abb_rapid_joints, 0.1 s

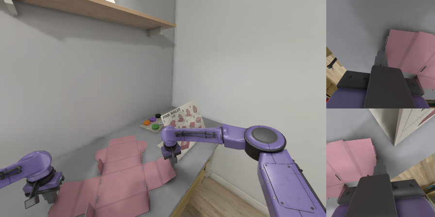R joints 114 37 58 95 -48 -93 77, 533 -201 848, 0 -12 -99, 2 -99 12, 0. L joints 128 54 41 98 -49 -89 61, 518 349 848, 0 12 -99, 3 -99 -12, 0. Torso joints 640. Base. Camera 137 -27 1389, 87 -26 -42, -29 -96 0
T_ROB_R: MoveAbsJ [114.5,37.4,58.2,94.6,-48.0,-93.2,76.6], vmax, fine, tool0;
T_ROB_R: g_MoveTo 0.0;
T_ROB_L: MoveAbsJ [127.6,53.6,41.1,97.8,-49.5,-89.5,61.2], vmax, fine, tool0;
T_ROB_L: g_MoveTo 0.0;
Set_torso [639.7];
Set_base [0.0,0.0,0.0];

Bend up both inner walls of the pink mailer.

T_ROB_R: MoveAbsJ [118.7,27.0,55.6,91.4,-42.7,-101.3,84.4], vmax, fine, tool0;
T_ROB_L: MoveAbsJ [131.0,44.2,39.2,99.0,-48.0,-94.9,70.7], vmax, fine, tool0;
Set_base [0.1,0.0,0.0];
